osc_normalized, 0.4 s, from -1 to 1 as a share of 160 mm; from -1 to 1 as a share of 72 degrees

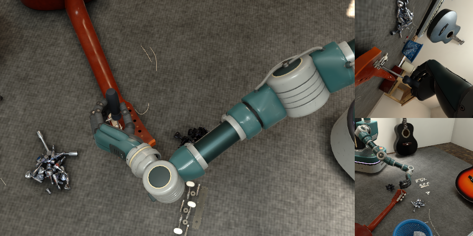R 607 -494 158, -56 -81 -18, 83 -56 -6, 19, tips 4 28 123, 21 61 125, 4 63 126, -13 64 123, -27 63 109. Camera 823 -87 1004, -34 -33 -88, -80 60 8

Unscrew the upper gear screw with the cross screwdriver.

[-0.003, 0.002, -0.024, -0.003, -0.009, 0.000, 0.92, 0.000, 0.000, 0.000, 0.000, 0.000, 0.000, 0.000, 0.000, 0.000, 0.000, 0.000, 0.000, 0.000, 0.000, 0.000]
